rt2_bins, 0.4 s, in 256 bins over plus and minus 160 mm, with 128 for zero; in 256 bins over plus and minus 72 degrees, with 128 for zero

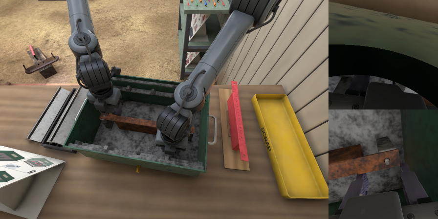R 258 -213 103, -2 -9 -100, -8 -99 9, 56. L 369 25 51, 0 0 -100, -8 -100 0, 38. Base. Camera 558 24 640, -51 -6 -86, -9 100 -1

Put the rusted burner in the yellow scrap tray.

0 127 126 103 128 128 128 77 128 128 128 128 128 128 152 128 128 128
